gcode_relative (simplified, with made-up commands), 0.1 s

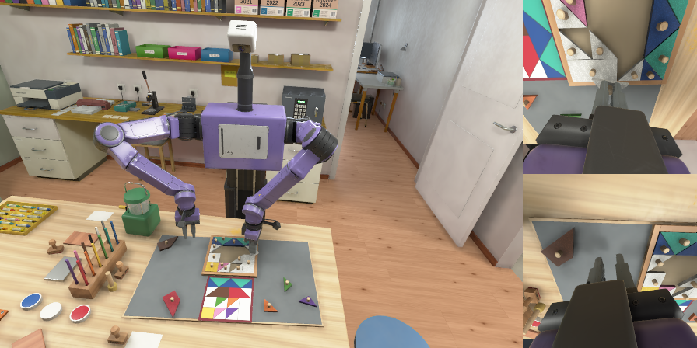R 277 -217 71, 0 0 -100, -21 98 0, 23. L 347 58 73, 0 0 -100, -98 22 0, 10. Base. Camera 1160 67 907, -86 1 -51, -1 100 4

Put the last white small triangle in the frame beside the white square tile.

T1 G91 G1 X0.8 Y-18.8 Z-3.8 A0.2 B-0.1 C0.4 S22.9
T2 G91 G1 X2.5 Y-19.1 Z-1.4 A0.2 B-0.1 C-6.1 S7.1
